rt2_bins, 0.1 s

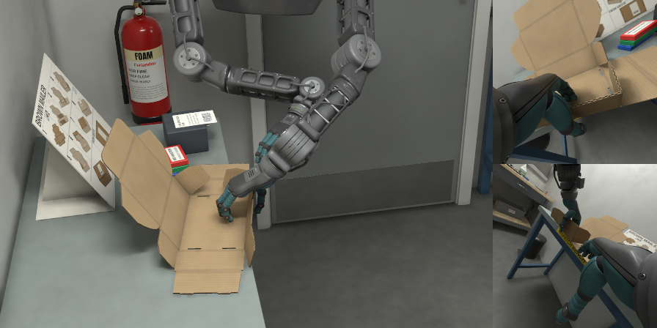R 414 143 815, 40 -15 -90, 85 -30 43, 96, tips 15 -23 117, 21 116 118, 4 117 119, -12 118 115. L 669 124 835, -9 -13 -99, -47 88 -8, 59, tips 15 -12 124, 21 -83 125, 4 -89 124, -13 -82 121. Base. Camera 2157 675 1897, -81 -29 -51, -31 95 -5

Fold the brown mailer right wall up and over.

0 128 127 111 128 128 128 0 128 128 128 128 128 128 128 128 128 128 128 128 128 128 128 128 128 128 94 128 130 128 128 128 128 128 128 128 128 128 128 128 128 128
